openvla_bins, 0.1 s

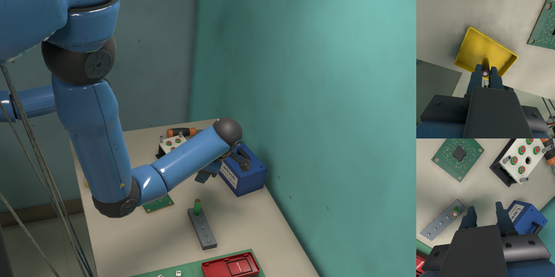R -15 92 1400, -27 47 84, 21 -82 53, 40. L -316 40 1483, -8 77 63, 49 58 -65, 17. Base. Camera 1076, 9 -77 -63

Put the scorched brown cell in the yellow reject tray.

128 136 122 121 118 102 108 128 130 129 128 128 128 0 128 128 128
